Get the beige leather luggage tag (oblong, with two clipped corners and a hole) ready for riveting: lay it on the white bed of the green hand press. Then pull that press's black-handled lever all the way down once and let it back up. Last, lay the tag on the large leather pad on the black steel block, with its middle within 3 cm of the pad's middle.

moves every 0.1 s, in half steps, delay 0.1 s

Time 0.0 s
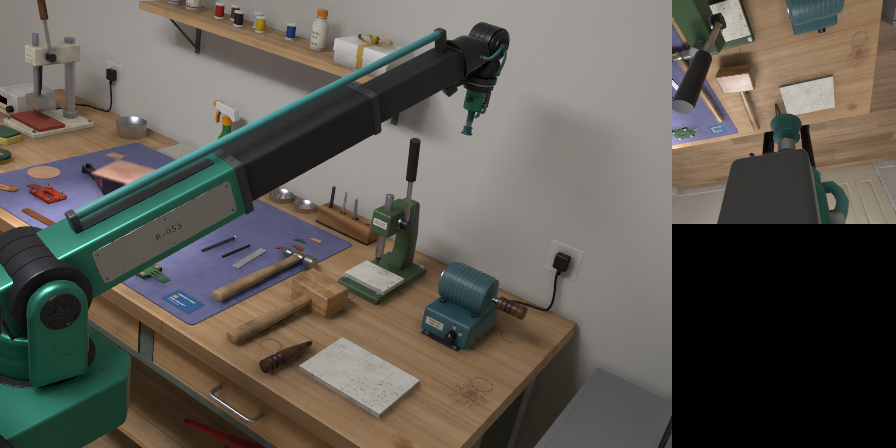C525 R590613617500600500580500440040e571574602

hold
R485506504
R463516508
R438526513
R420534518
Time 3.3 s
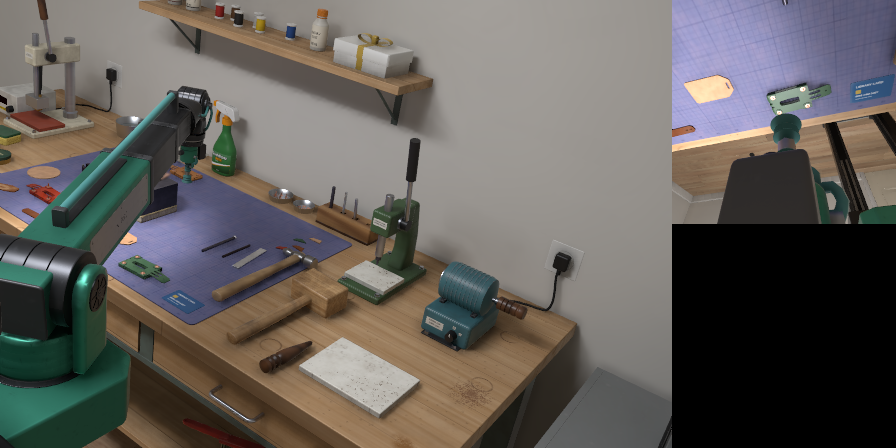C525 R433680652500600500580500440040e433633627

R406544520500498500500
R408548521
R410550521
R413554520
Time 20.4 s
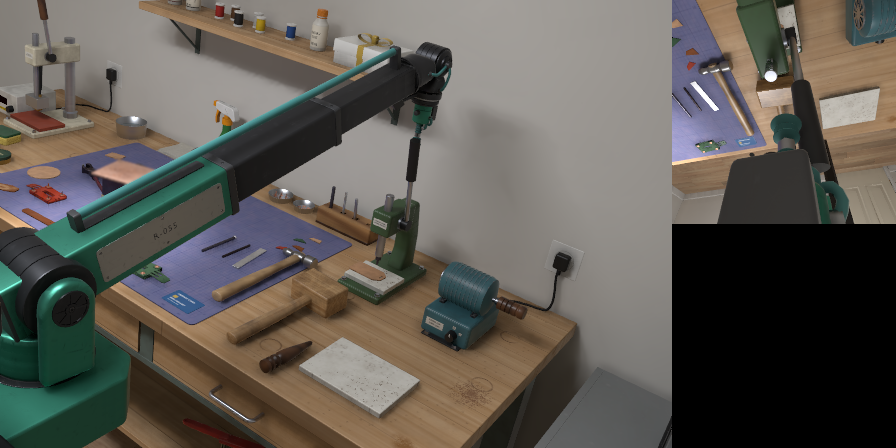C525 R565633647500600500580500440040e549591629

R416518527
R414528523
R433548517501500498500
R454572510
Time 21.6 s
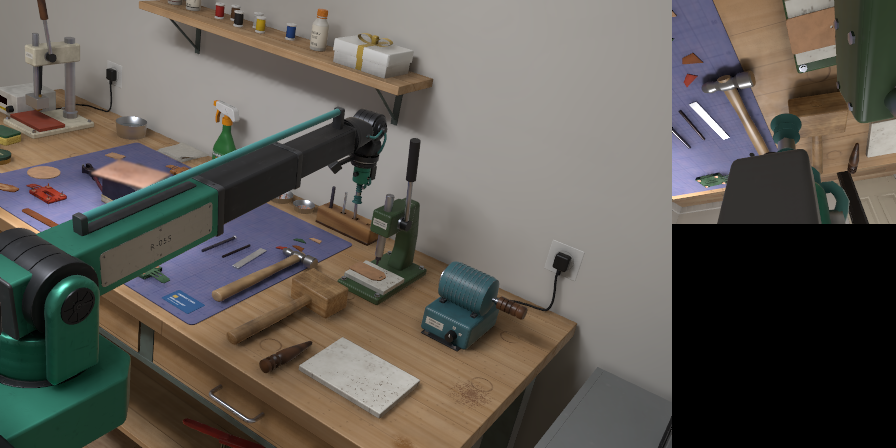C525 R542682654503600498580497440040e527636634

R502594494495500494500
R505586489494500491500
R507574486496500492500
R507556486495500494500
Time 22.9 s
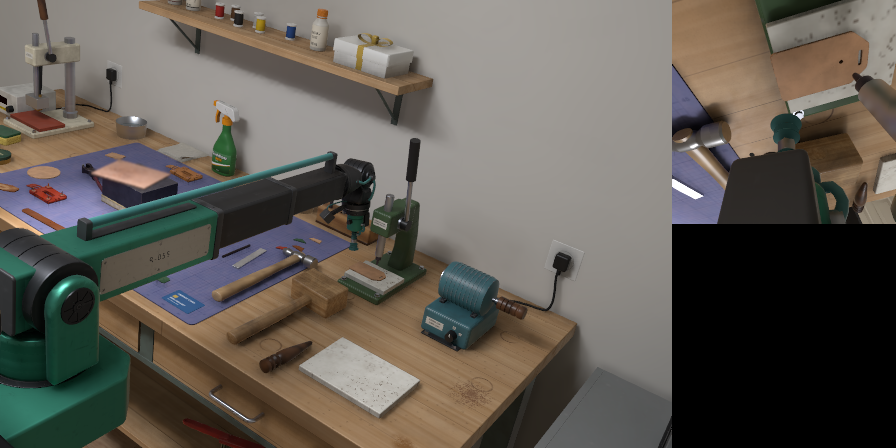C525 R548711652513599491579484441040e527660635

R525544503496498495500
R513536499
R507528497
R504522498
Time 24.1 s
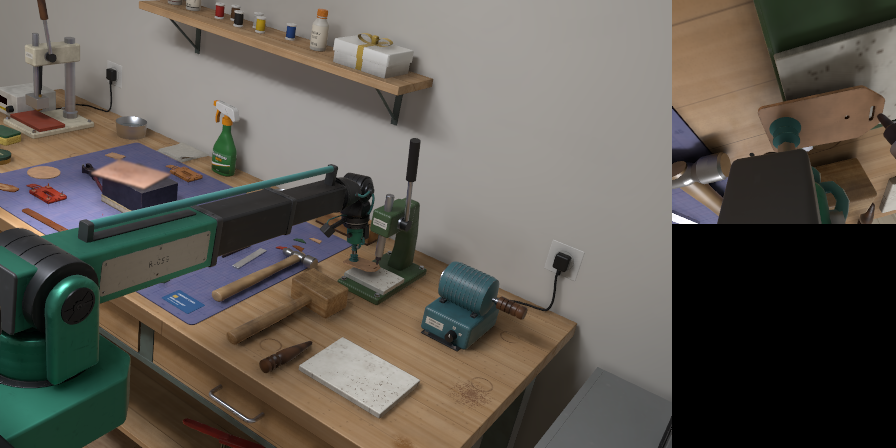C525 R544716654510599493580487441000e525666637

R444464522509502511500
R453458516506500509500
R464458509505498506500
R482476505
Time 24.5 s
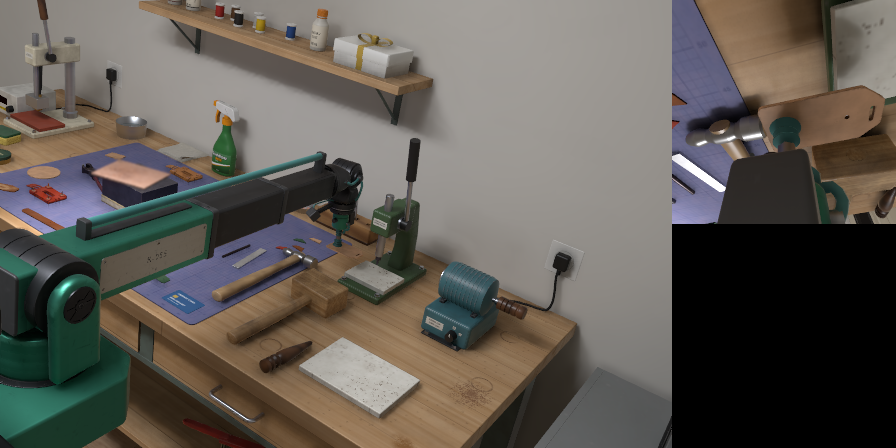C525 R534708658504600498580496441000e519658638

R494492501
hold
R502500501
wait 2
R480486508
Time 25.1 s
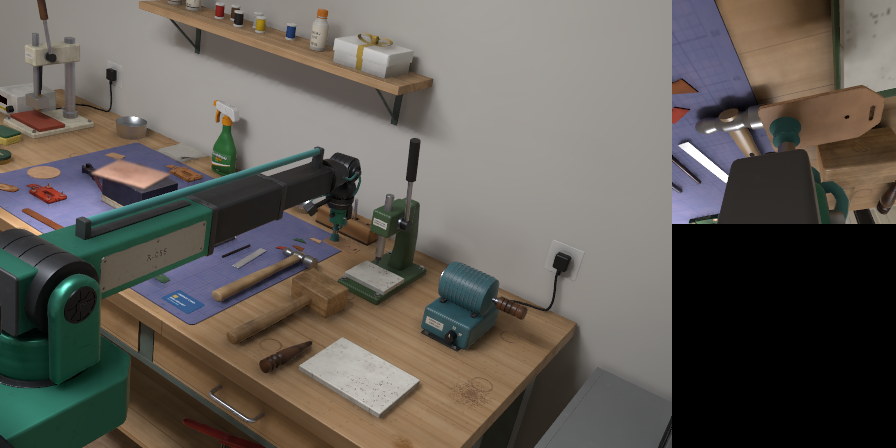C525 R533707658503600498580496441000e518657638

R454470517
R432456524
R419450529499500502500
R411452534
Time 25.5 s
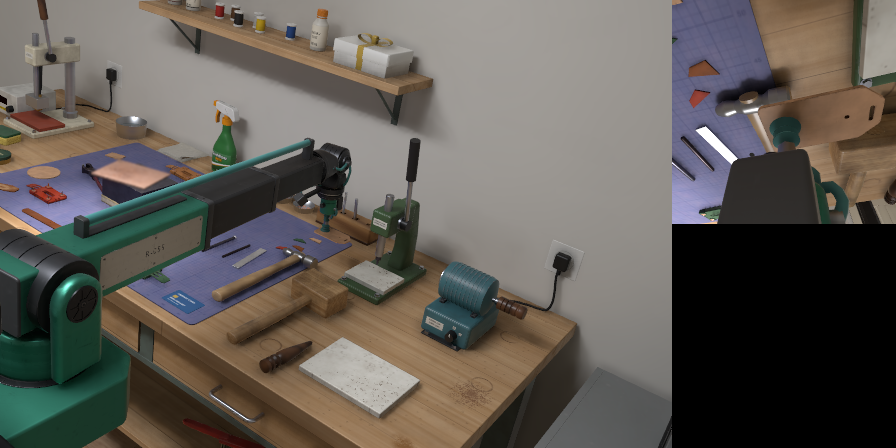C525 R522700662504600498580496441000e506650642

R407456536
R406462535502500501500
R402468537
R400474536
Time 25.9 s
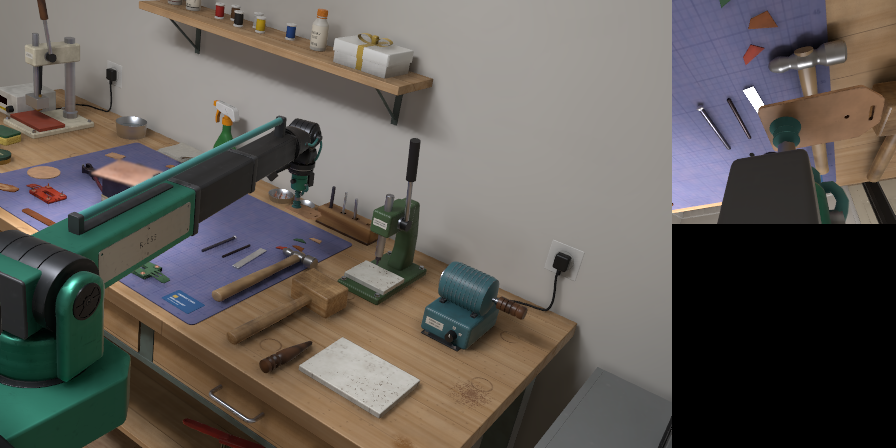C525 R501690670503600499580497441000e488642649

R402480537
R401486538
R402492537501500503500
R398496539
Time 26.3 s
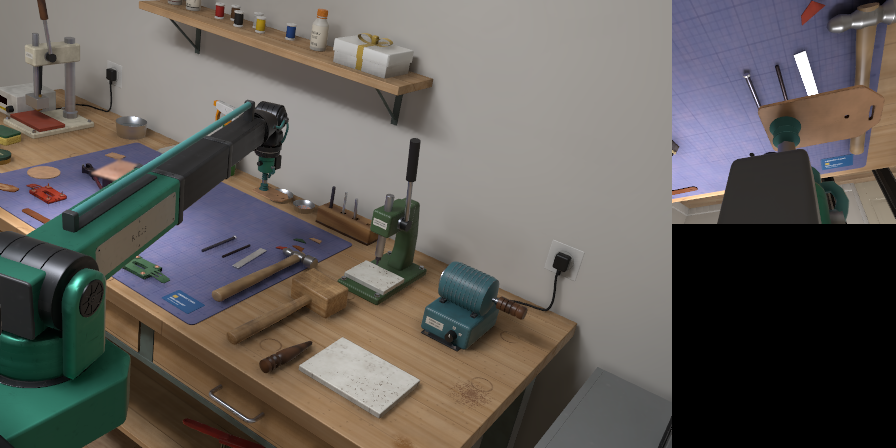C525 R479686678502600499580497441000e468639656

R399498537
R399500537
R400500536
R399500537
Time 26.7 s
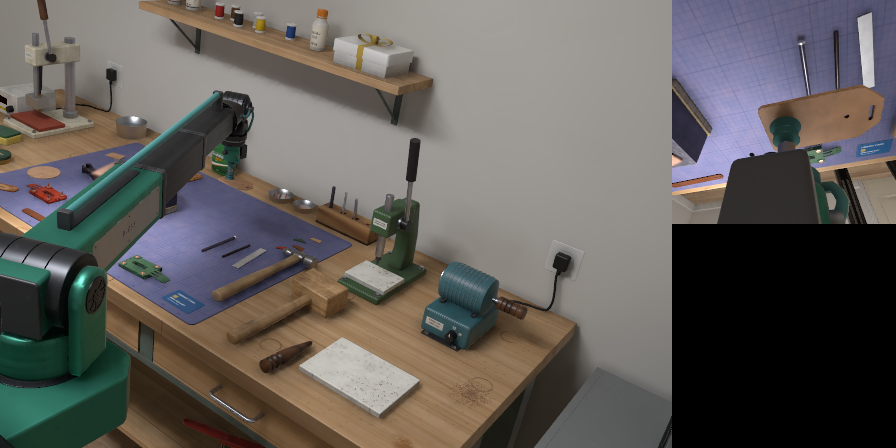C525 R457686686502600499580498441000e449639663

R401500538
R399500537502500501500
R399500537
R399502537
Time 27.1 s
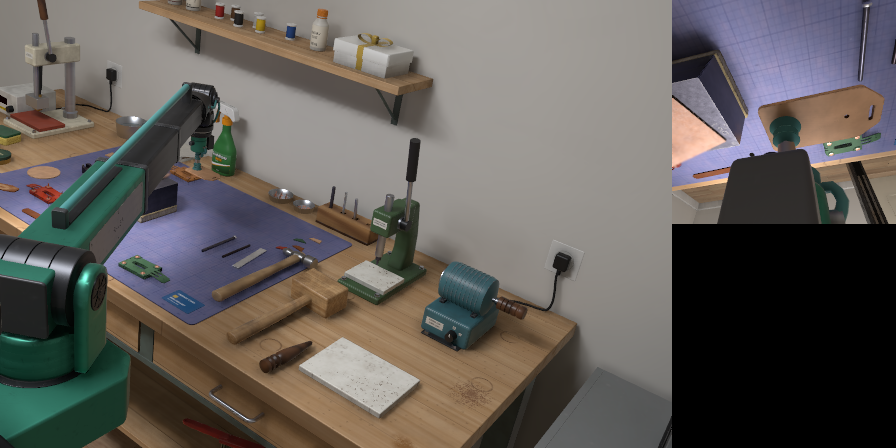C525 R434686695501600499580498441000e429639671

R402502537
R399502537501500503500
R399502537
R399502537
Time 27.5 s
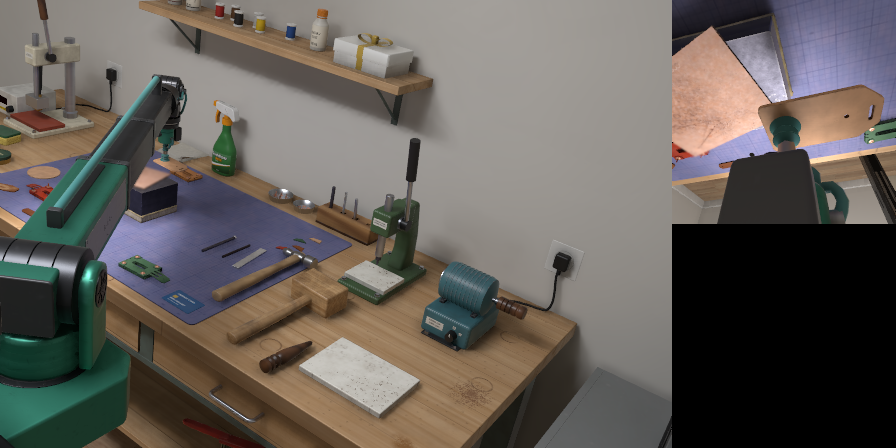C525 R412687703501600500580499441000e409640679

R407504536
R421502530
R445502520
R472500510
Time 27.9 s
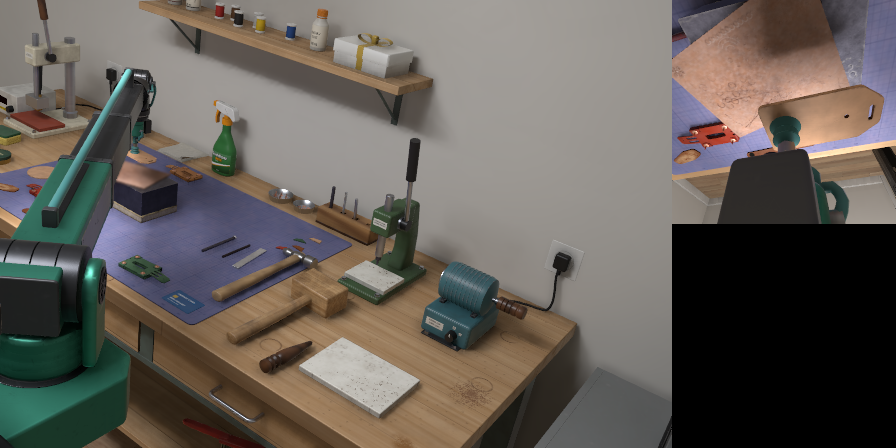C525 R393687710501600500580499441000e394640685

R491500503
hold
hold
R495518514
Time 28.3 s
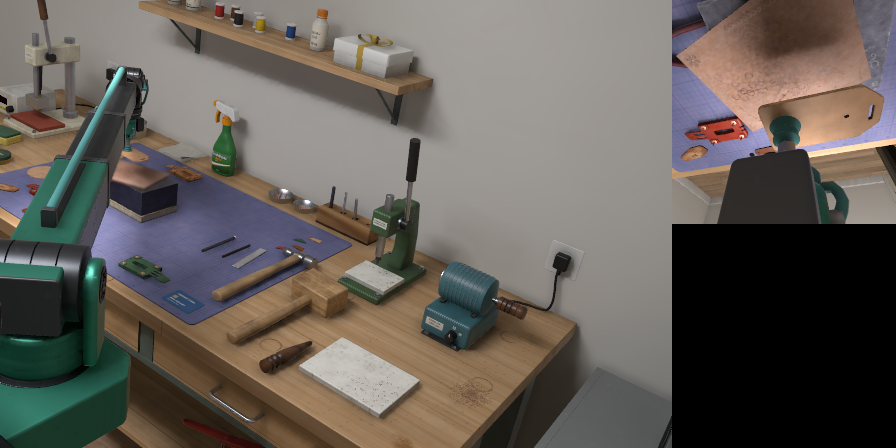C525 R391687711500600500580500441000e393640686

R491538528
R487552537
R488554535
R492548522
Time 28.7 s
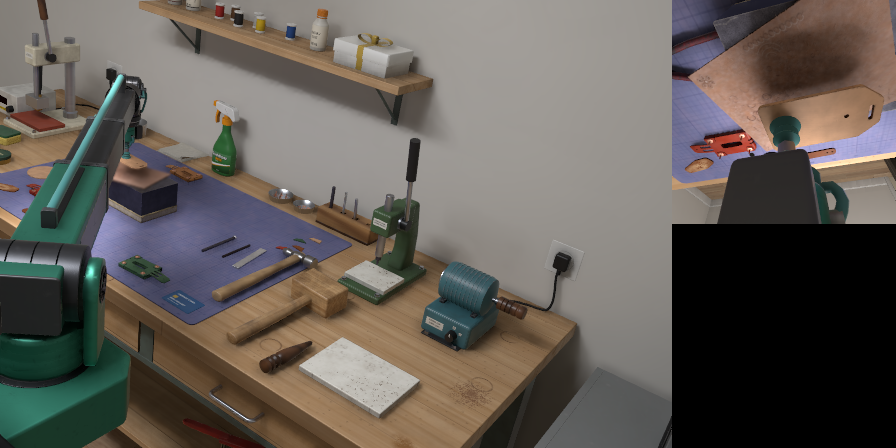C525 R388697718500600500580499441000e391649693

R497540508
R499530502
R500522500502500501530
hold
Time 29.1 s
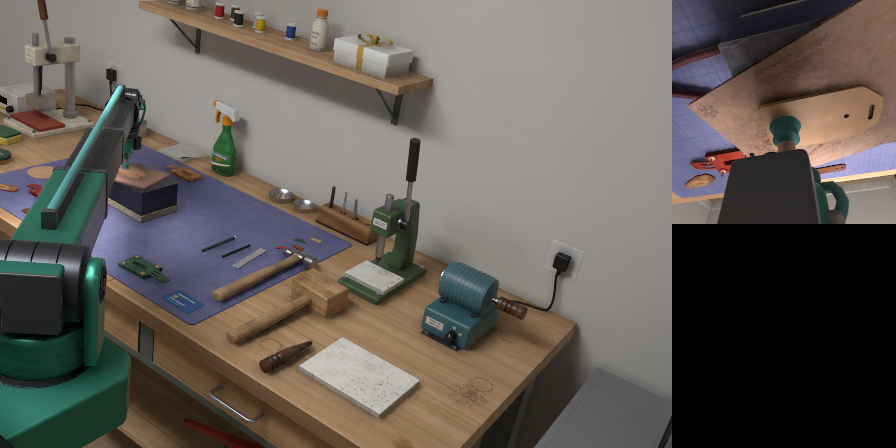C525 R387704719500600500580500441000e391655694

R503504499
hold
hold
R500502500
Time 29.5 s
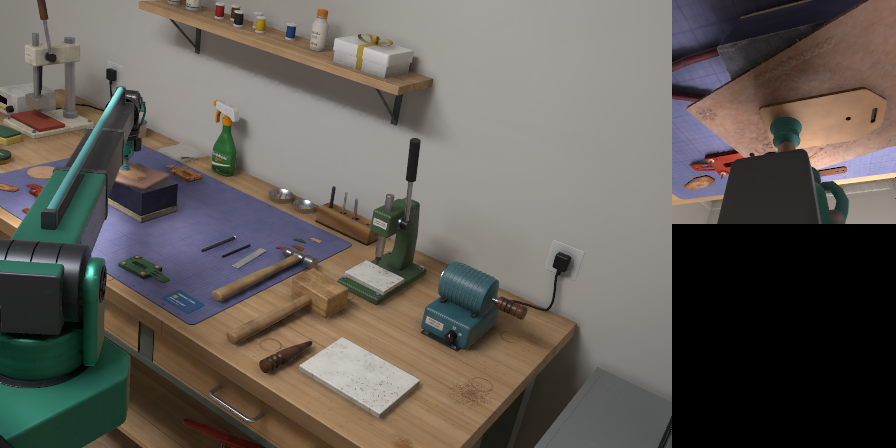C525 R388705719500600500580500441040e391656694

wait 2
R501480498
R501456496
R494434484
R489416470
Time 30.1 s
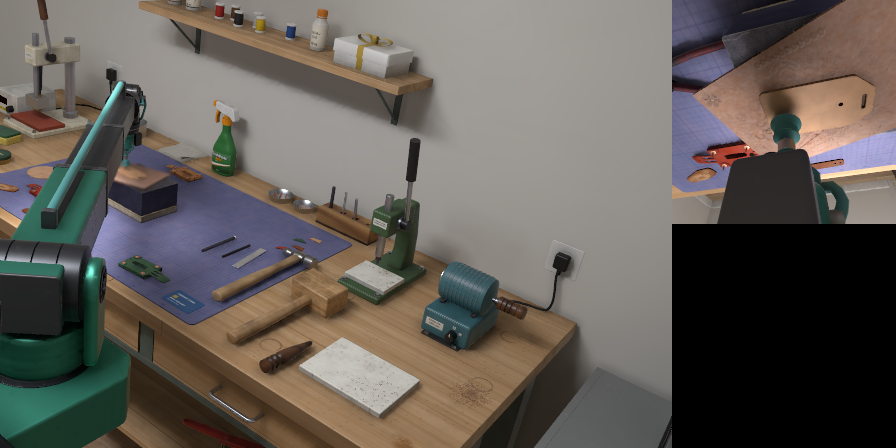C525 R387696717500600500580500441040e390648692

R487406462
R486408461
R488426468
R491446477
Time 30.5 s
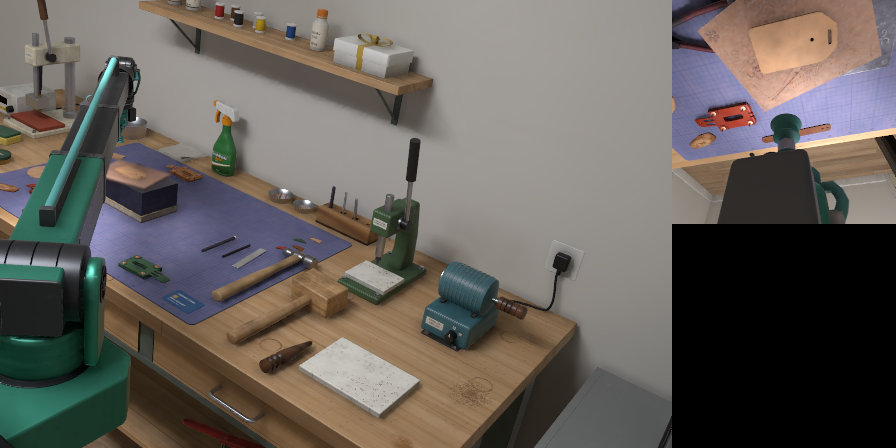C525 R384677709500600500580500441040e388631684

R496470488
hold
hold
hold
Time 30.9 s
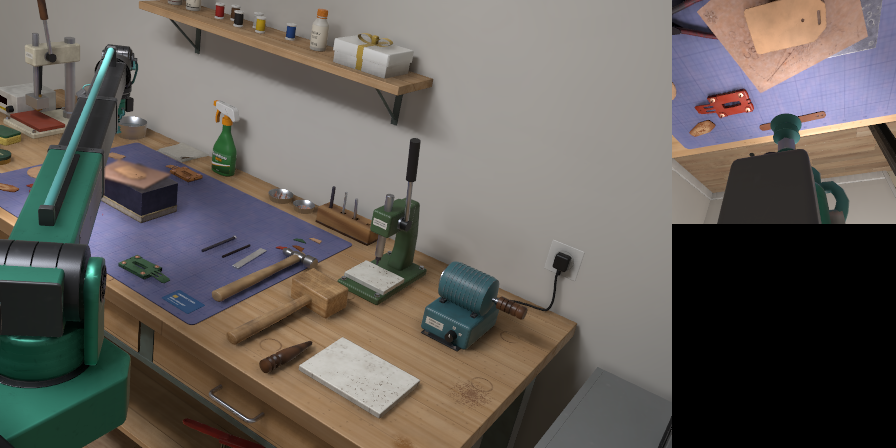C525 R384674708500600500580500441040e388628683

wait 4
R498500499
hold
R500500500
hold
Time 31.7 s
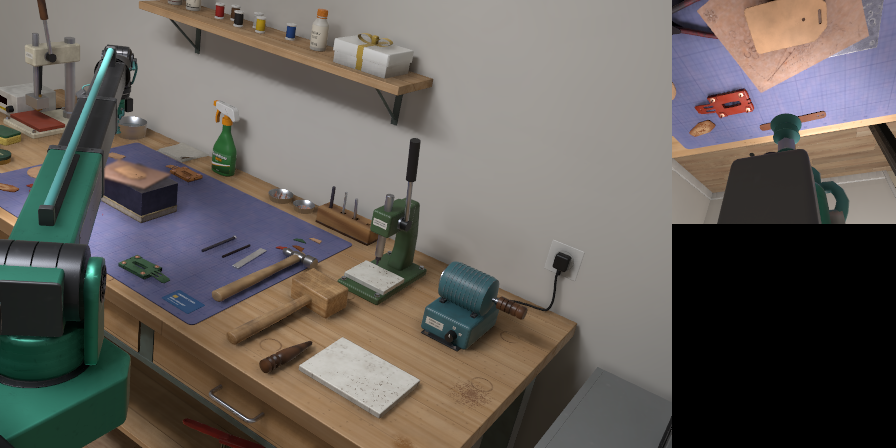C525 R384674708500600500580500441040e387628683

hold
hold
hold
hold
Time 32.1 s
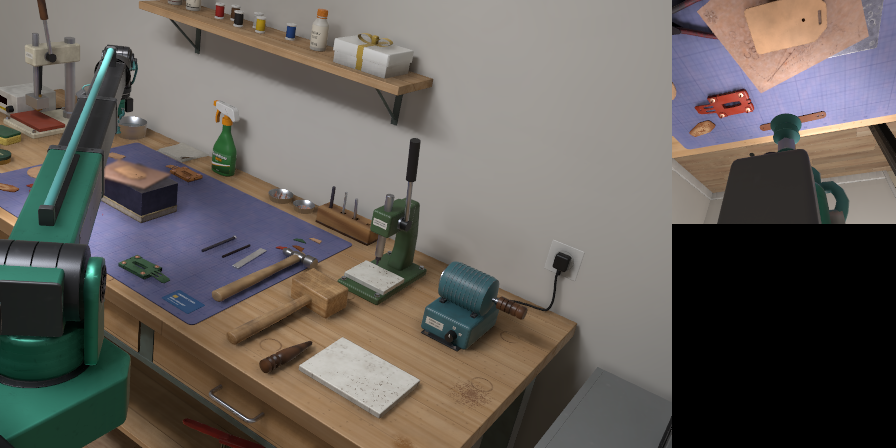C525 R384674708500600500580500441040e387628683

done
